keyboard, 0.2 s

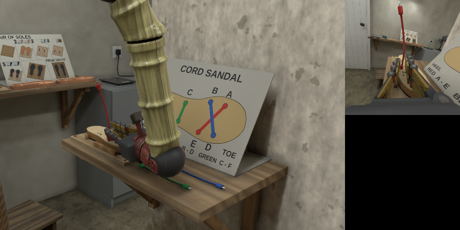R -159 330 1001, -58 4 81, 79 -24 57, 14. Camera 407, 1 26 96, 100 -4 0

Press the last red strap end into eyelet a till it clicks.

> r15 s9 i9 e1 l12
